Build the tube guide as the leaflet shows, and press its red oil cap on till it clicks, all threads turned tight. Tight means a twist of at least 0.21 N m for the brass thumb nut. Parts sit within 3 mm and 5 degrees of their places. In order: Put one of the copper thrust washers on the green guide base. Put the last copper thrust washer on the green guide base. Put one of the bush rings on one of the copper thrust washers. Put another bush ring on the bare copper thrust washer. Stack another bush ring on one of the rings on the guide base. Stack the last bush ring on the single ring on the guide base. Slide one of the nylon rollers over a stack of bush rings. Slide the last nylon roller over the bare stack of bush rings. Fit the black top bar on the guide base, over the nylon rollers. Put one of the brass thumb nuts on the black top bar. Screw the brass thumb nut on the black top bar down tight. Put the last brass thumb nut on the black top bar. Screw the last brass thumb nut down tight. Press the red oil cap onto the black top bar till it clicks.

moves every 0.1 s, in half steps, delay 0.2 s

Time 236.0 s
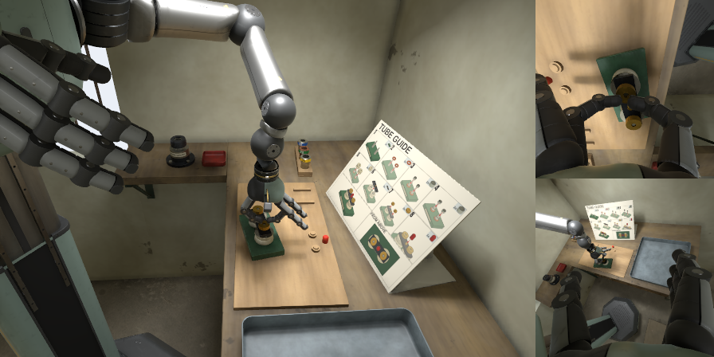C533 R463534324565561546546517413126t500425645i523574647m500574647r477574647e371520240 L501653422500600500400500501007t500513629i523397629m500489630r477397629e484544483

L496524498500508500500e509502489
L498518499500546500500
L497512501500586500500
L499510502500606500500t500500502m500500502
L499510502500612500500
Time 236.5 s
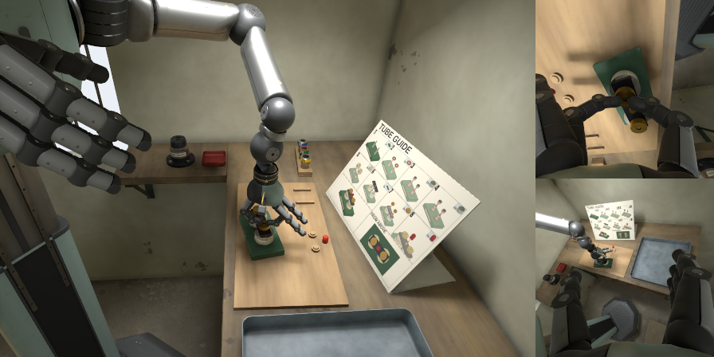C533 R463534324565561546546517413126t500425645i523574647m500574647r477574647e371520240 L501655422500600500406500533007t500513627i523397629m500489629r477397629e485543482

L499510502500610500500t500500503m500500503
L499510502498610499500e506496492
L499512502498610499500m500499503e508492493
L499512502501612498500m500499503
L501512503501612498500t500500503
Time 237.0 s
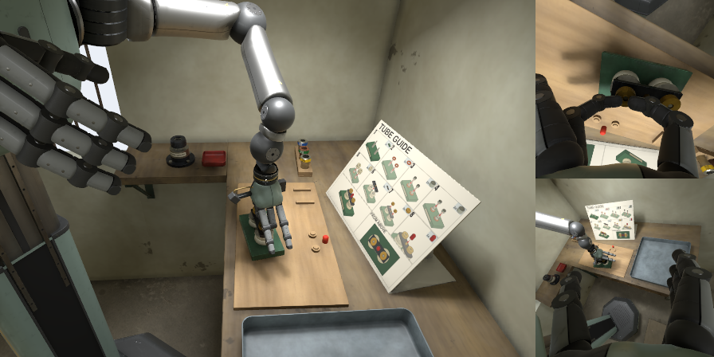C533 R463534324565561546546517413126t500425645i523574647m500574647r477574647e371520240 L501655422500600500479500598006t500513628i523397629m500489630r477397629e486542482

L502512501500612500500
L502512501500610500500t500500504m500498504
L502512501500610500500e509494491
L502512501500612500500
L503514499500612500500
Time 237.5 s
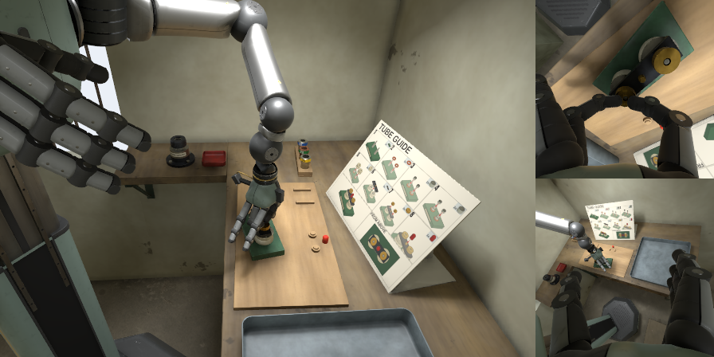C533 R463534324565561546546517413126t500425645i523574647m500574647r477574647e371520240 L500654422500600500573500569006t500512629i523397629m500489630r477397629e487540481

L501514498500610500500
L501514498500610500500
L501514498500612500500e508496493
L501514498500610500500t500503503e510494487
L498514499500610500500
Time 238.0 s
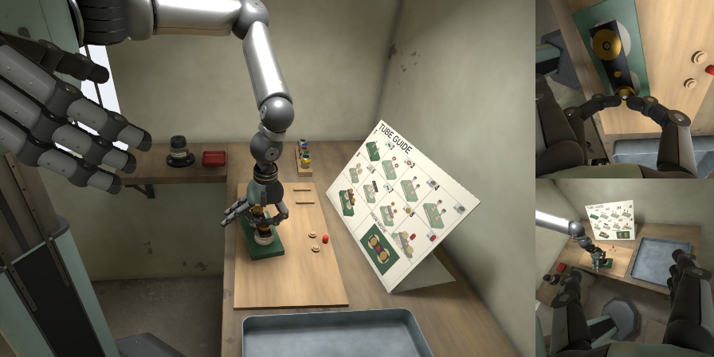C533 R463534324565561546546517413126t500425645i523574647m500574647r477574647e371520240 L501654422500600500596500473005t500511629i523397629m500488631r477397629e488539480

L498514499500610500500
L498514499498610499500t500504503m500500503
L498514499498612499500
L498514499500612500500t500505503e509496489
L498514499500612500500m500500503e507502490
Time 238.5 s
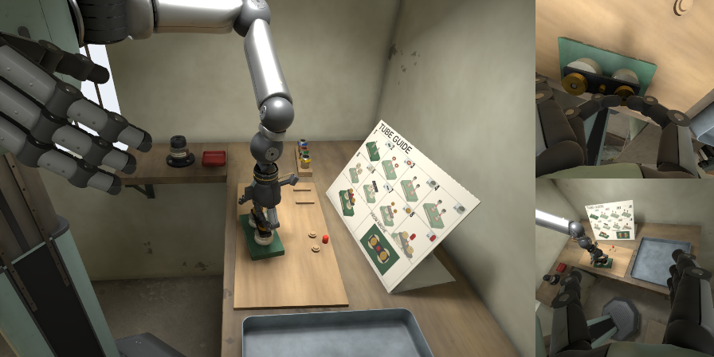C533 R463534324565561546546517413126t500425645i523574647m500574647r477574647e371520240 L501655422500600500527500404005t500511629i523397629m500488630r477397629e488537479

L498514499500610500500e502510495
L498512499498602499500t500505504e502504495
L500500500498566499500t500505504
L500488500500518500500t500505504m500500504
L497488501500460500500t500505503
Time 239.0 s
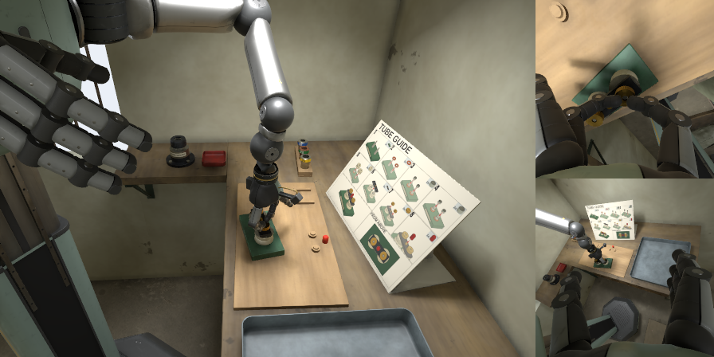C533 R463534324565561546546517413126t500425645i523574647m500574647r477574647e371520240 L501654422500600500442500418006t500513630i523397629m500489631r477397629e489536479

L496492500500414500500t500500499m500500499
L495496502500394500500t500498497m500500497
L495498502500392500500t500497497m500500497
L496500500500390500500t500497498e501506498
L498498499500390500500
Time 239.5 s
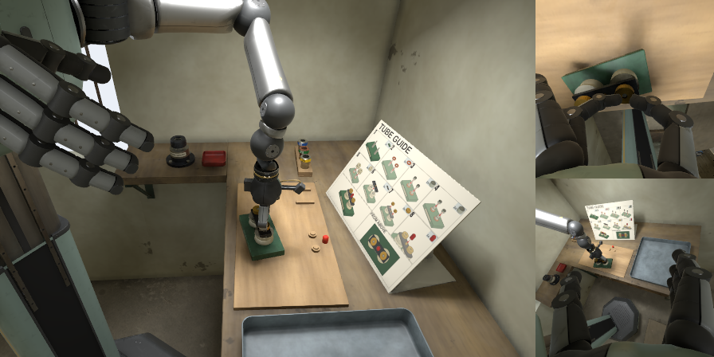C533 R463534324565561546546517413126t500425645i523574647m500574647r477574647e371520240 L501653422500600500511500401008t500515630i523397629m500489631r477397629e487538481

L498498499499392502500
L497500501499392502500
L498500499502390501500e504502495
L498498499502390501500
L499498497500390500500
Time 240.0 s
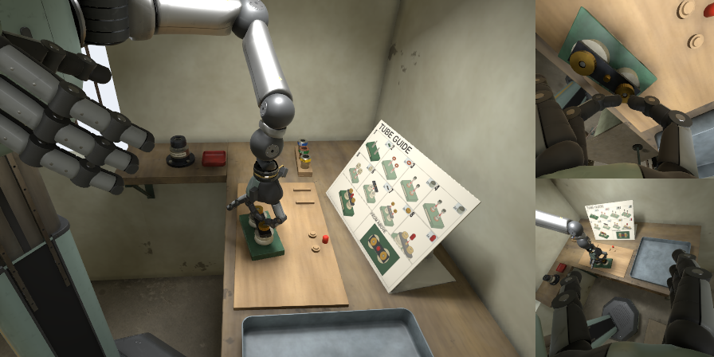C533 R463534324565561546546517413126t500425645i523574647m500574647r477574647e371520240 L501653422500600500590500457007t500513629i523397629m500489631r477397629e487539481

L498500499500392500500
L498498499500390500500e502504496
L498498499500390500500
L498498499500390500500
L497498501500392500500
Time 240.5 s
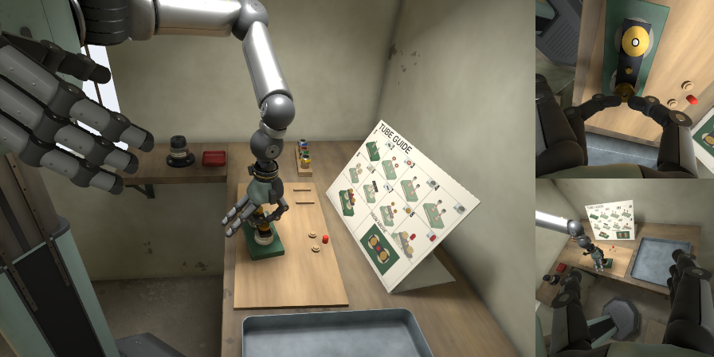C533 R463534324565561546546517413126t500425645i523574647m500574647r477574647e371520240 L501653422500600500583500556007t500513629i523397629m500489631r477397629e486540482

L498500499499392502500e501504498
L498500499499392502500
L500498500500390500500
L497498501500392500500
L497498501500390500500e502502496
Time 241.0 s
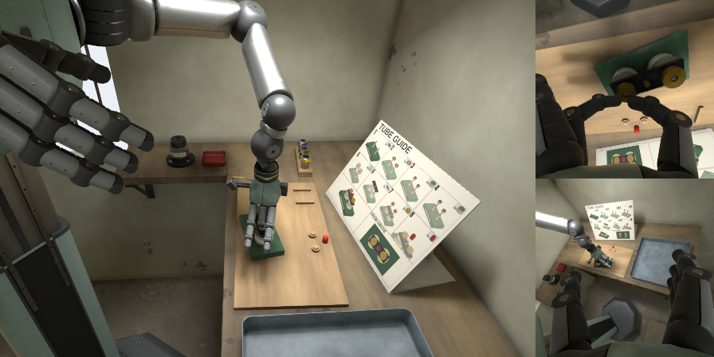C533 R463534324565561546546517413126t500425645i523574647m500574647r477574647e371520240 L501653422500600500496500600007t500513629i523397629m500489631r477397629e486542482

L497498501500392500500
L498498499499392502500
L497500501499392502500
L499500502500390500500
L499498502500398500500e502502496
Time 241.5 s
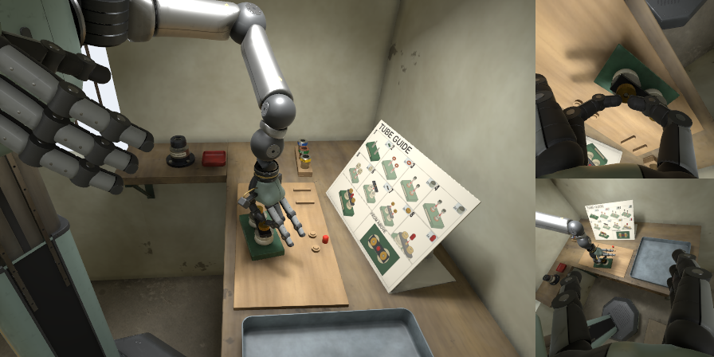C533 R463534324565561546546517413126t500425645i523574647m500574647r477574647e371520240 L501653422500600500412500548007t500513629i523397629m500489631r477397629e485543483

L497498501500436500500
L498498499500478500500
hold
hold
L496512500
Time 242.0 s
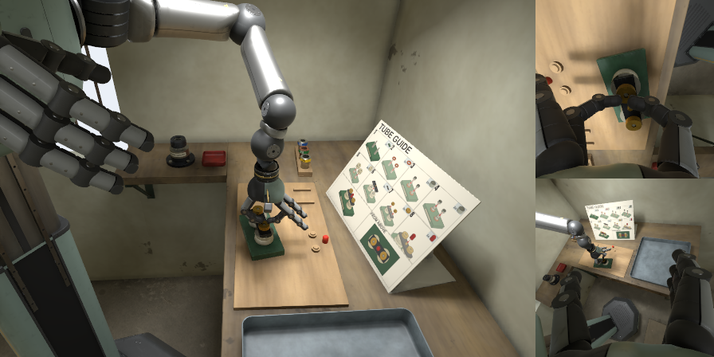C533 R463534324565561546546517413126t500425645i523574647m500574647r477574647e371520240 L501653422500600500400500501007t500513629i523397629m500489631r477397629e485543483

L496524500500508500500
L496518500500548500500
L497512501501590498500
L497512501500608500500
L499512502500614500500e509494491
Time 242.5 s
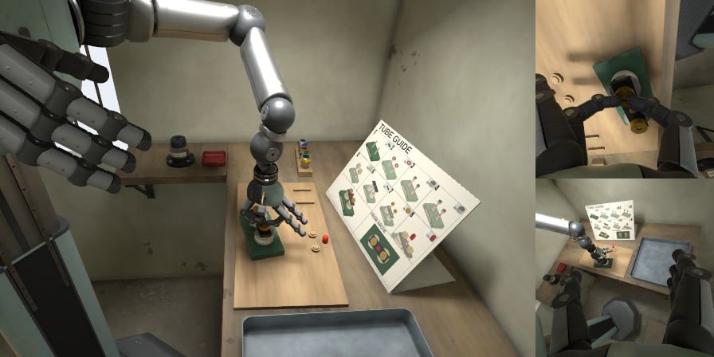C533 R463534324565561546546517413126t500425645i523574647m500574647r477574647e371520240 L501655422500600500406500534007t500513628i523397629m500488629r477397629e485544482

L499512502500612500500t500500502m500501502
L499512502501614498500
L499512502501614498500t500500503m500500503
L501512503500614500500
L501512503500614500500t500500503
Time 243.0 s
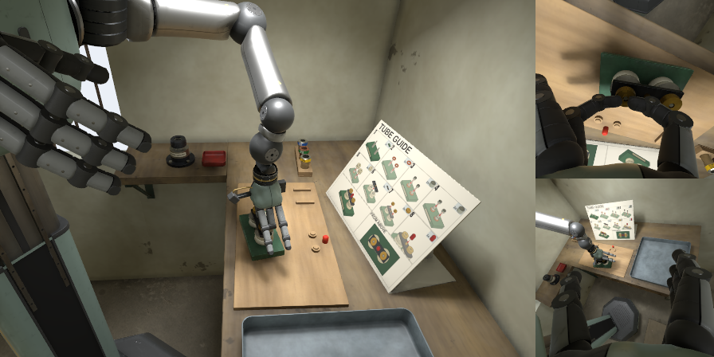C533 R463534324565561546546517413126t500425645i523574647m500574647r477574647e371520240 L501655422500600500483500599006t500513628i523397629m500489629r477397629e486542482

L501512503500614500500m500500503e506498492
L501512503500614500500t500500503e509492491
L502512501500614500500
L502512501500614500500t500501503
L502512501500612500500t500501504
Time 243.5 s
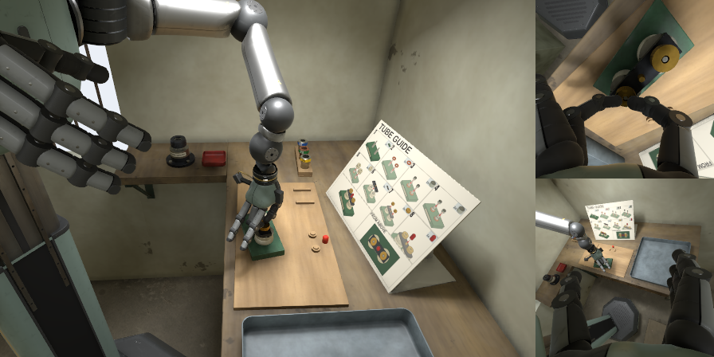C533 R463534324565561546546517413126t500425645i523574647m500574647r477574647e371520240 L500655422500600500578500563005t500512628i523397629m500489630r477397629e487541481

L502512501500612500500m500499504
L502512501498612499500t500502504e508498488
L500514500498614499500e509492491
L500514500501614498500m500500503
L501514498501616498500t500504503
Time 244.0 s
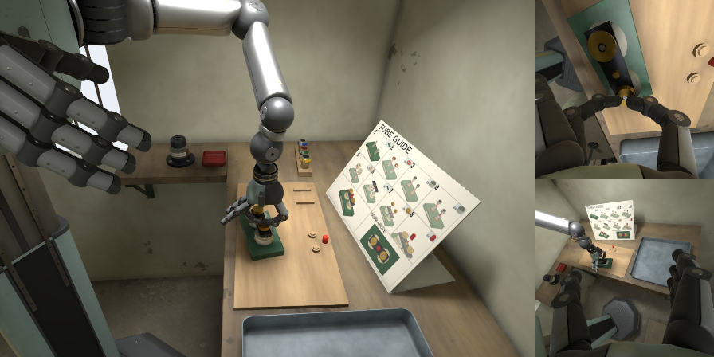C533 R463534324565561546546517413126t500425645i523574647m500574647r477574647e371520240 L501655422500600500594500465005t500511629i523397629m500488630r477397629e488539480

L500514500500614500500
L500514500500612500500
L500514500500614500500t500505503e510494487
L498514499498614499500
L499514497498614499500t500505504e502508495
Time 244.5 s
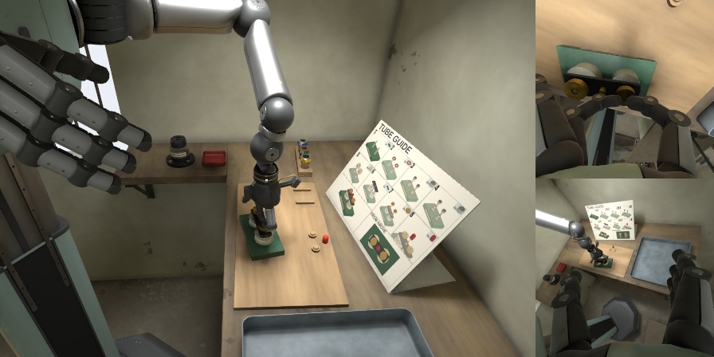C533 R463534324565561546546517413126t500425645i523574647m500574647r477574647e371520240 L501655422500600500515500401005t500511629i523397629m500489630r477397629e489537479

L498514499501614498500
L498510499500606500500t500506504
L497498501500566500500m500498504
L497488503500526500500m500497504
L498488504
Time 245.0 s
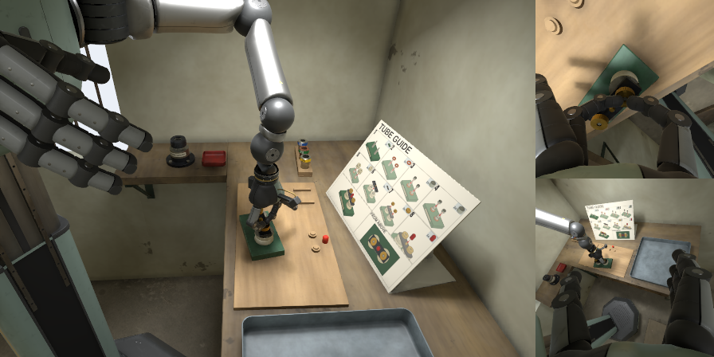C533 R463534323565561546546517413126t500425645i523574647m500574647r477574647e371520240 L501655422500600500431500427005t500513630i523397629m500490631r477397629e489537479

Lt500501500m500499499
Lt500497497m500500497
hold
L498498499500492500500
L496498500500456500500t500502499m500496499
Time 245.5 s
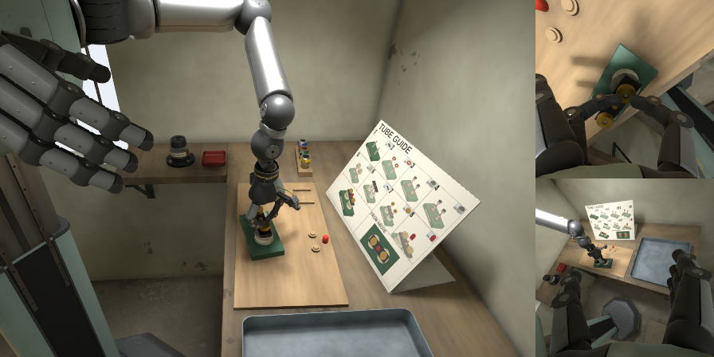C533 R463534324565561546546517413126t500425645i523574647m500574647r477574647e371520240 L501653422500600500429500429009t500515630i523397629m500488631r477397629e488536480

L495498502500418500500t500506500m500493500
L495498502500398500500t500510500m500490500
L497498501500396500500t500512501m500488500e502502496
L497498501500394500500t500511500m500490500
L498498499500394500500m500493500
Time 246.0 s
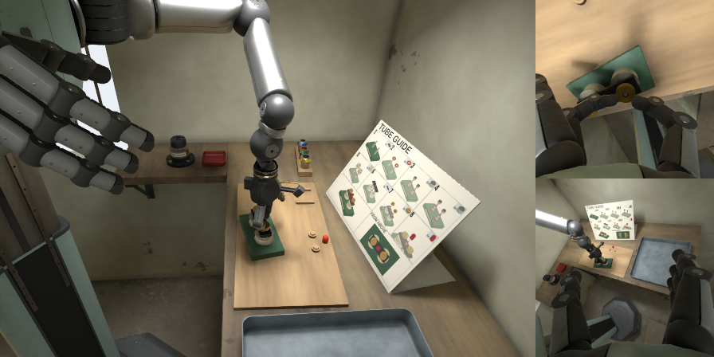C533 R463534324565561546546517413126t500425645i523574647m500574647r477574647e371520240 L501653422500600500492500400024t500522629i523397629m500480631r477397629e487537481

L496500500500396500500
L498498499500396500500
L498498499499396502500t500501500
L496500500499396502500e502502495
L496500498500394500500
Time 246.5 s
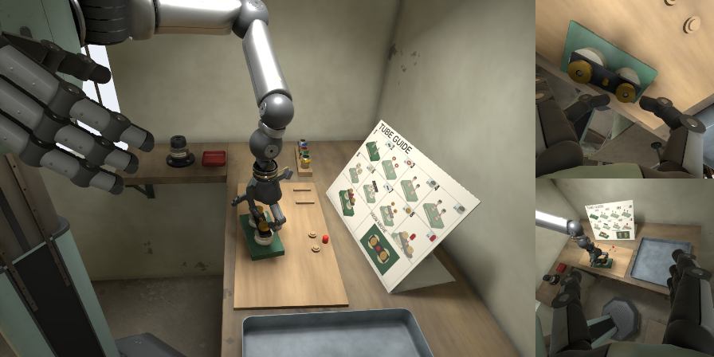C533 R463534324565561546546517413126t500425645i523574647m500574647r477574647e371520240 L501653422500600500579500439039t500529629i523397629m500473631r477397629e486539482

L499498497500396500500
L498498499502394501500
L497498501502394501500
L498498499500398500500
L498500499500398500500e503498499
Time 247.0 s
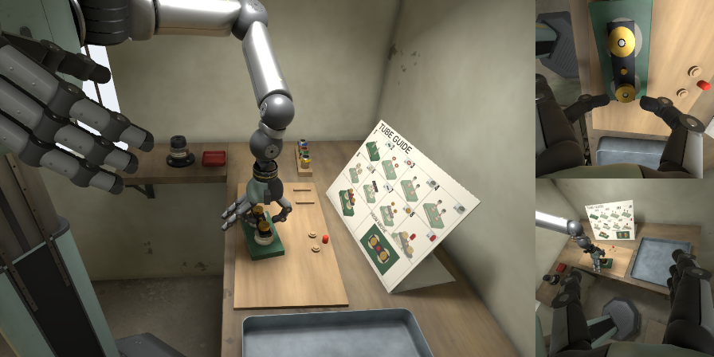C533 R463534324565561546546517413126t500425645i523574647m500574647r477574647e371520240 L500653422500600500594500533039t500529629i523397629m500473631r477397629e486540482

L498498499500396500500
L498500499500402500500
L497508501499438502500
L498514499
L497516501500498500500
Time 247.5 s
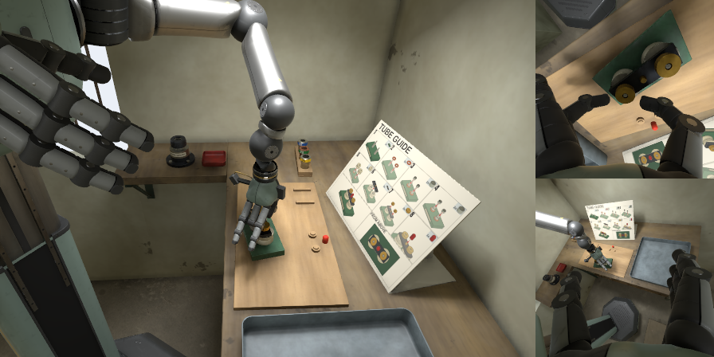C533 R463534324565561546546517413126t500425645i523574647m500574647r477574647e371520240 L501654422500600500538500592039t500529629i523397629m500473631r477397629e486541482

L499514502
L499508502
L497502501
hold
hold
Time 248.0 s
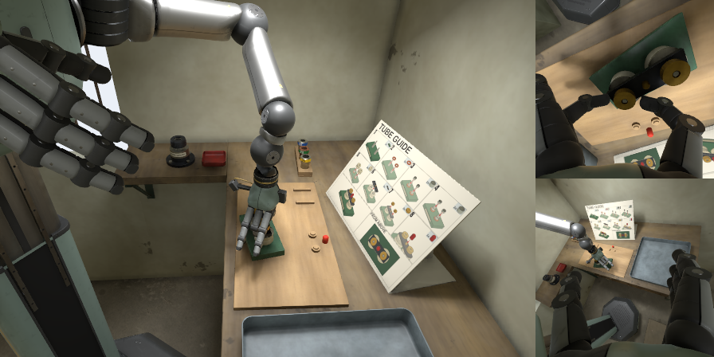C533 R463534324565561546546517413126t500425645i523574647m500574647r477574647e371520240 L501657422500600500537500593039t500529629i523397629m500473631r477397629e486543481

L496502500t500496500m500504500
L496506500t500494500m500505500
Lm500505500
L498500499m500505500
Lt500498500m500505500
Lt500498500m500505500
